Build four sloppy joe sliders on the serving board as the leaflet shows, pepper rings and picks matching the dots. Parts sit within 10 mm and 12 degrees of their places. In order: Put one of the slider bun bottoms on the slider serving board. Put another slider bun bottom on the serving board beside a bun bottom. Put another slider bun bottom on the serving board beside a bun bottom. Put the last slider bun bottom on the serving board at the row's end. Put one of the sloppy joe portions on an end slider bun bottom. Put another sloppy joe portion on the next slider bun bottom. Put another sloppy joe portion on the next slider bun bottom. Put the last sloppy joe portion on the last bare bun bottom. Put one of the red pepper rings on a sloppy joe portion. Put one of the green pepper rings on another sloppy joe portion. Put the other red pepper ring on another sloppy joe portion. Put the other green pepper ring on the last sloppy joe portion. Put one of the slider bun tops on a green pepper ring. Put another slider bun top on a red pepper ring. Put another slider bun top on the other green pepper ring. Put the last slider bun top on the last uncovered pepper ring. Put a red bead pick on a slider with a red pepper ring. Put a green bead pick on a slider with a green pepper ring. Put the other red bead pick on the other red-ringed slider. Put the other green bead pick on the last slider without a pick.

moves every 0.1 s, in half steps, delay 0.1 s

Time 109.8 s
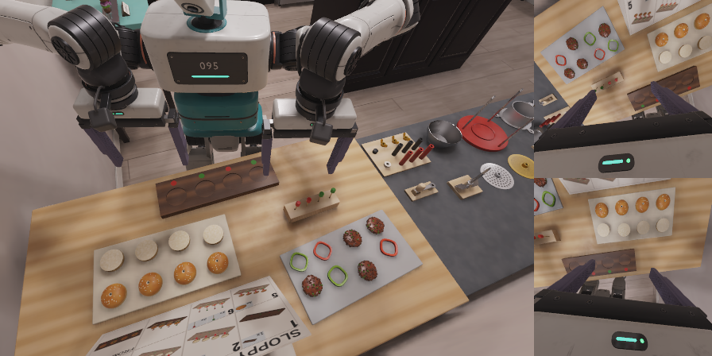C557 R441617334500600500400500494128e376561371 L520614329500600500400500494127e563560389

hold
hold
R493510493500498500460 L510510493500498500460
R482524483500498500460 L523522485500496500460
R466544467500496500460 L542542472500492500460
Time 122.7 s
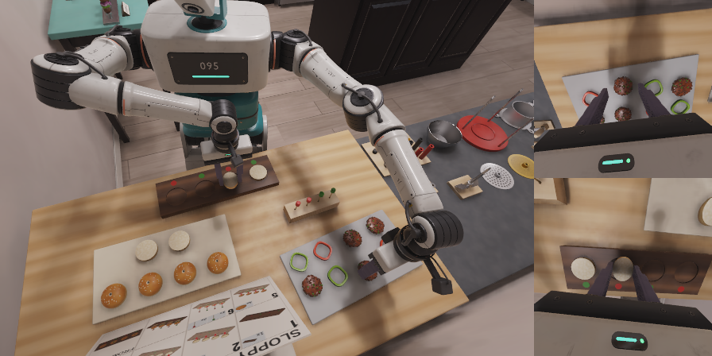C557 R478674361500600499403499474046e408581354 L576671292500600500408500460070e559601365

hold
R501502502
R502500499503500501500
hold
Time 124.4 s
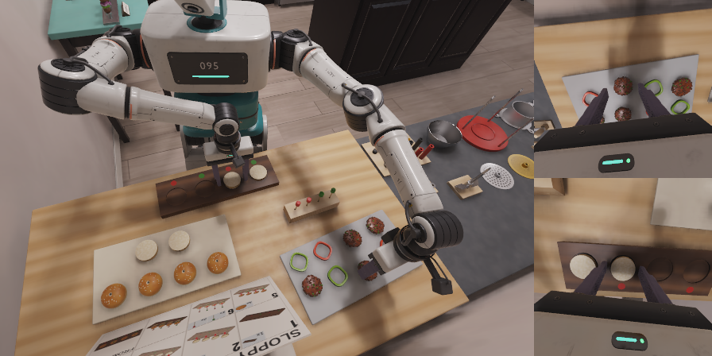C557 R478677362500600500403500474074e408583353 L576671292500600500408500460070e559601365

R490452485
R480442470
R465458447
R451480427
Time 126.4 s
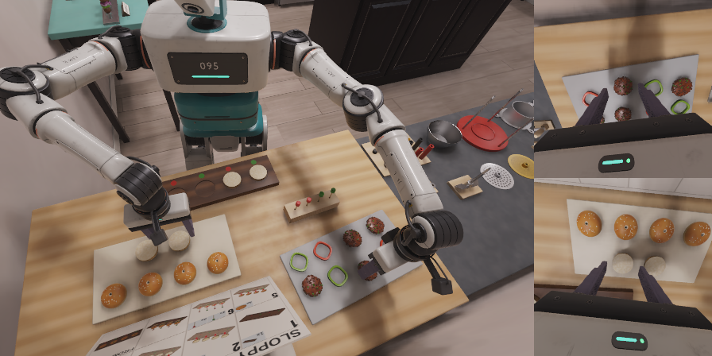C557 R445670312500600500403500474074e383590353 L576671292500600500408500460070e559601365

R501526502
R501538502
R503542501
R500534500
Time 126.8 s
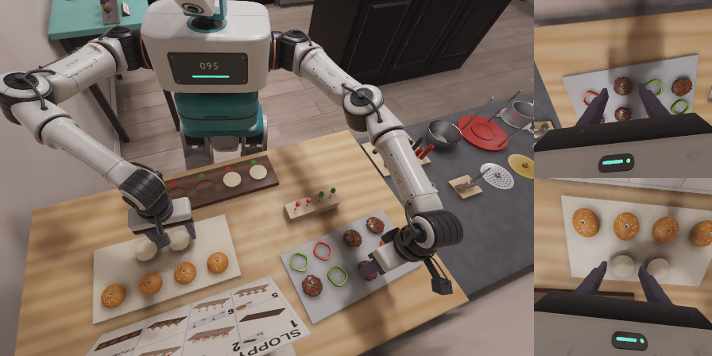C557 R445678312500600500403500474074e384594352 L576671292500600500408500460070e559601365

R499520498
R500510500
hold
hold
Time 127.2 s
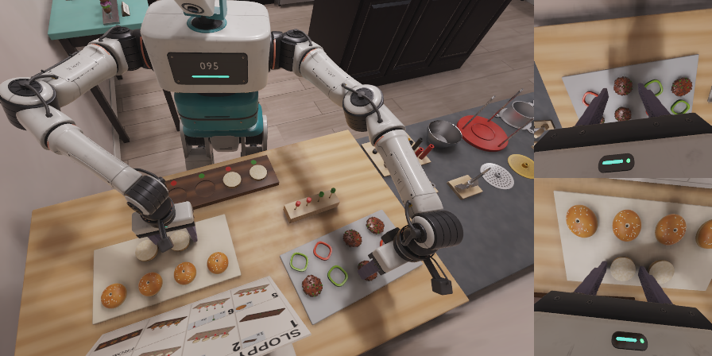C557 R445681312500600500403500474074e384595352 L576671292500600500408500460070e559601365

R500500500500498500470
hold
hold
hold
hold
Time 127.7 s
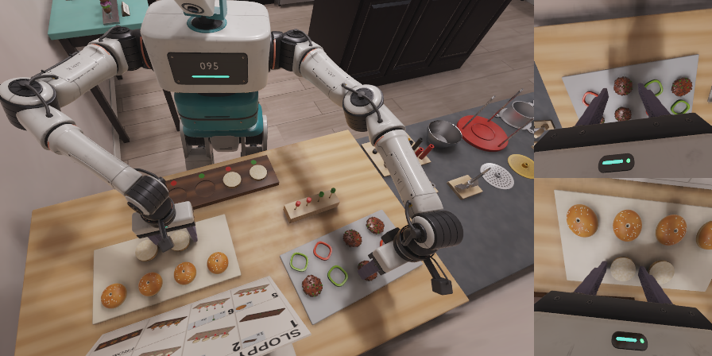C557 R445681312500600500404500473067e384595352 L576671292500600500408500460070e559601365

hold
R500496500
R502488506
R504478517e498480504
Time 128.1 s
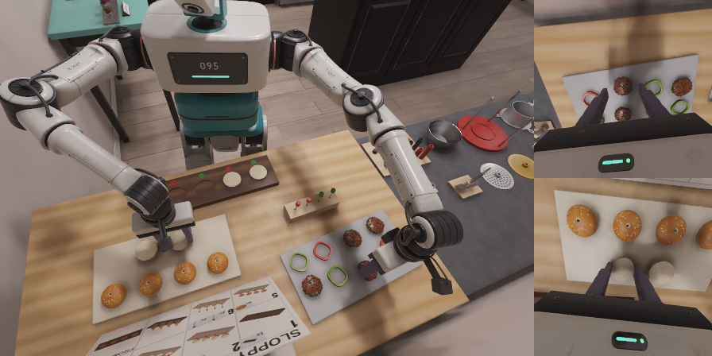C557 R445680312500600500404500473048e384594352 L576671292500600500408500460070e559601365

R510474541e493472507
R519476569
R525482584
R525488589
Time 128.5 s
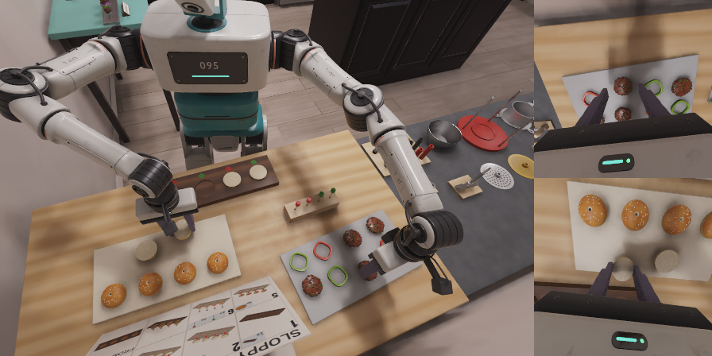C557 R448675323500600499404500473046e381589354 L576671292500600500408500460070e559601365

R526494593
R529496594e511476505
R526498590
R523500581
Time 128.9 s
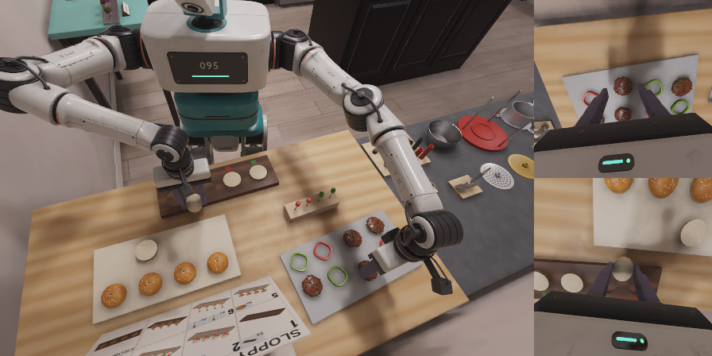C557 R454673343500600499404500474046e383584355 L576671292500600500408500460070e559601365

R517504558
R509508535
R504506517
hold
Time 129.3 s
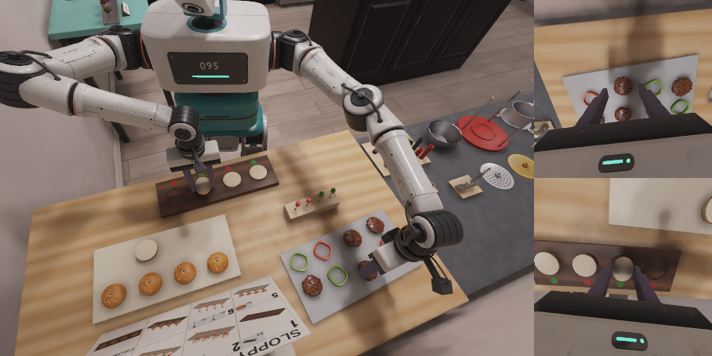C557 R457674355500600499404500474046e386583355 L576671292500600500408500460070e559601365

hold
hold
R502510499
R501518502501502502500
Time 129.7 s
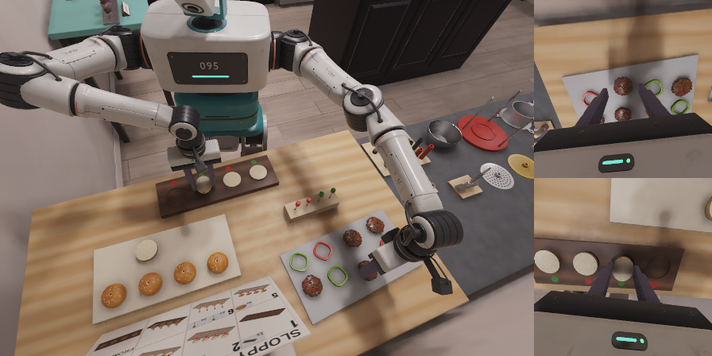C557 R457675355500600500404500473046e386584355 L576671292500600500408500460070e559601365

R500518500
R500510500500500500528
R500504500
hold
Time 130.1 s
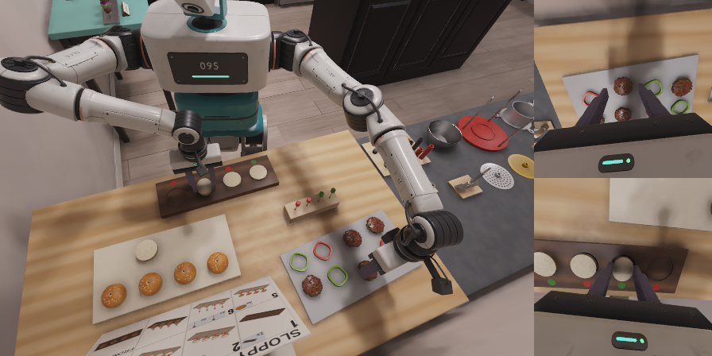C557 R457678355500600500403500474054e387585354 L576671292500600500408500460070e559601365

hold
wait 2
R500498500
R500482500
R498464497
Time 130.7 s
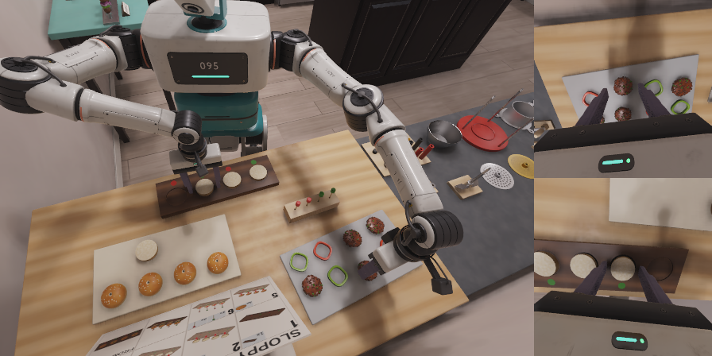C557 R457677355500600500403500474074e386584354 L576671292500600500408500460070e559601365

R485450477
R468444452
R452462428e453494517
R443486413e457502514
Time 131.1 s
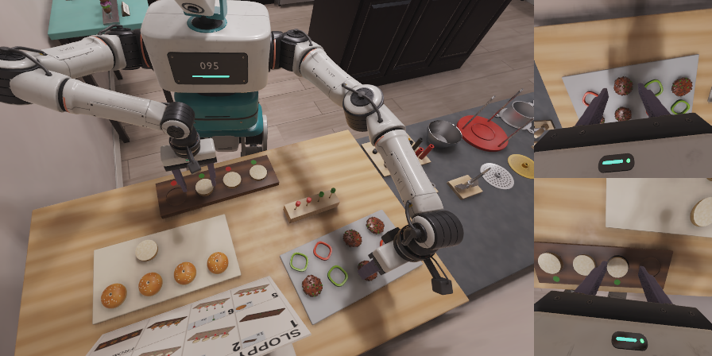C557 R452667348500600500403500474074e379582358 L576671292500600500408500460070e559601365

R438500407
R438504407
R438506407
R441506407
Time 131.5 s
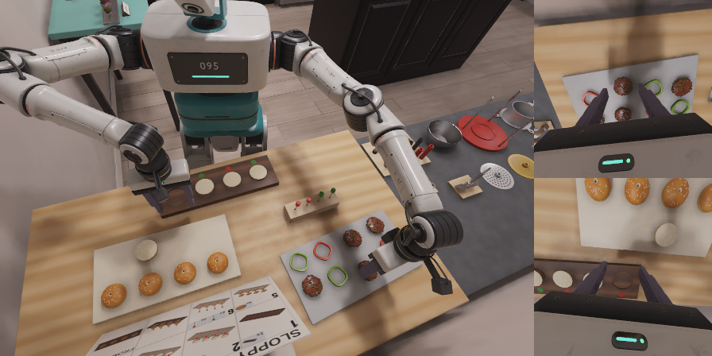C557 R439666327500600501403500474074e372586359 L576671292500600500408500460070e559601365

R439508408
R444510415
R458512437
R475512459
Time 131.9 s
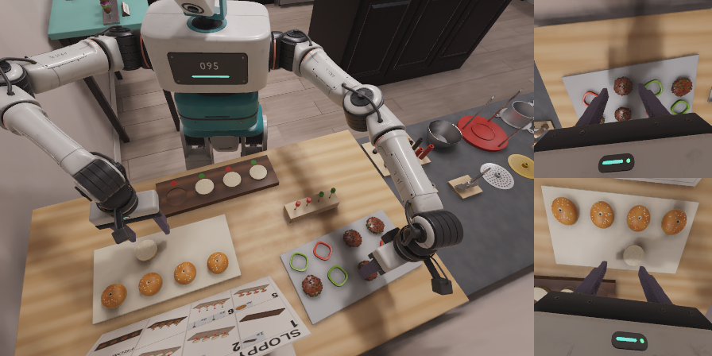C557 R426668308500600501403500474074e371591358 L576671292500600500408500460070e559601365

R490508481
hold
hold
hold
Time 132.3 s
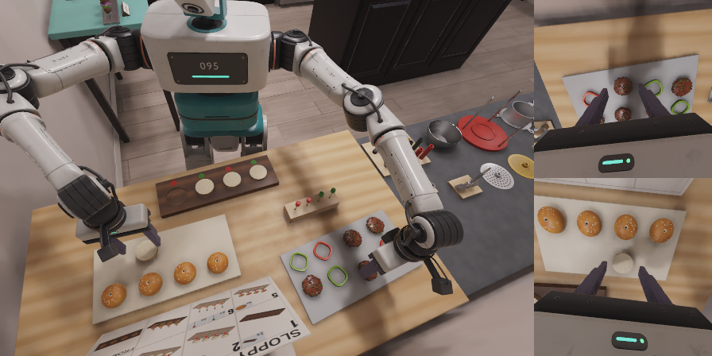C557 R424670305500600501403500474074e372592357 L576671292500600500408500460070e559601365

R502512499
R500528500e498504501
R500540500499502498500
R502540499
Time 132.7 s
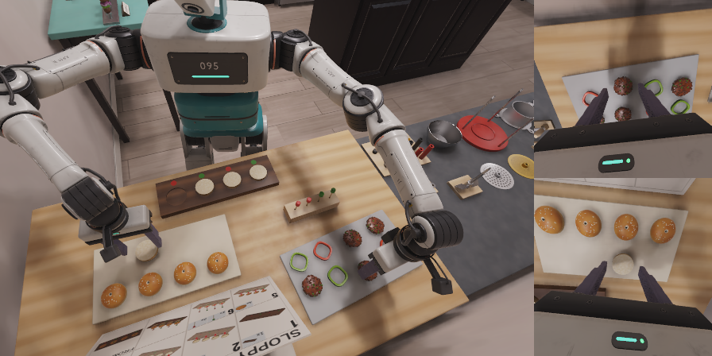C557 R424674305500600500403500474074e372593357 L576671292500600500408500460070e559601365

R500532500500500500500
R500520500
hold
hold
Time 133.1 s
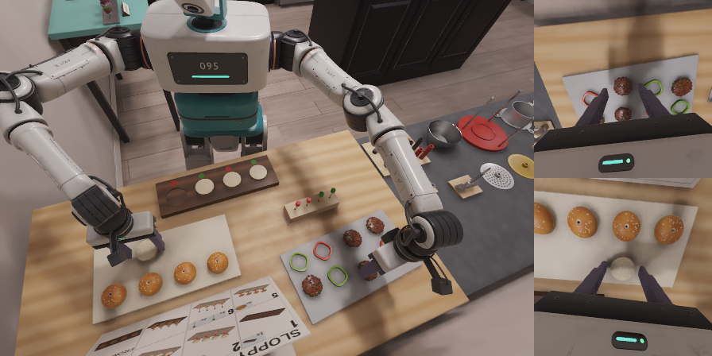C557 R424680305500600500403500475074e372595356 L576671292500600500408500460070e559601365

R500500500500500500470
hold
hold
hold
hold
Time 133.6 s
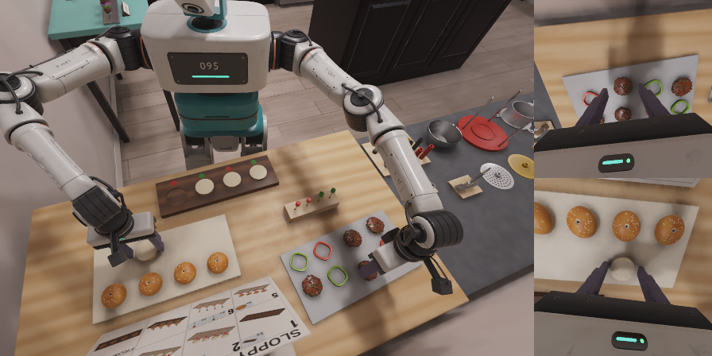C557 R424680305500600500403500475056e372595356 L576671292500600500408500460070e559601365

hold
R501498502
R502490506
R504478514
